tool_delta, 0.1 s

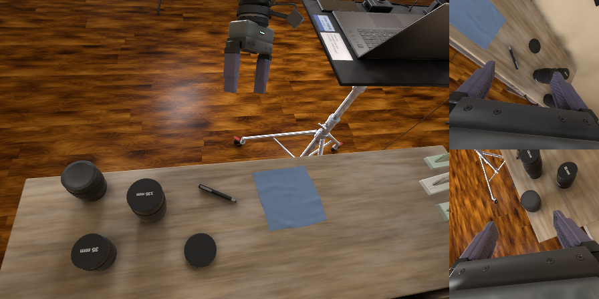R -427 350 229, 62 77 10, -10 20 -97, 94. L 88 380 387, 0 73 -68, -73 -47 -50, 94. Camera 1515, 9 86 51, 99 -10 0

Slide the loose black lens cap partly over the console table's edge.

R500500500 L510533546496503480500
